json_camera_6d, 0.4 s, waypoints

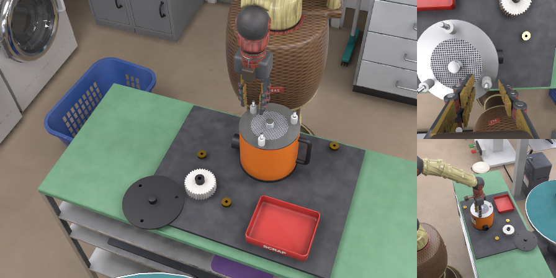R 126 -104 1433, 7 62 78, -92 -26 29, 44. Base. Camera 2124, -7 -63 -78
{"arm": {"position": [0.126, -0.104, 1.433], "rotation": [-0.381, 0.740, -0.554, -0.922, -0.257, 0.290], "gripper": 0.044}, "base": [0.000, 0.000, 0.000]}

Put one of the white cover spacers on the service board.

{"arm": {"position": [0.127, -0.095, 1.446], "rotation": [-0.381, 0.734, -0.562, -0.922, -0.254, 0.293], "gripper": 0.000}, "base": [0.000, 0.000, 0.000]}
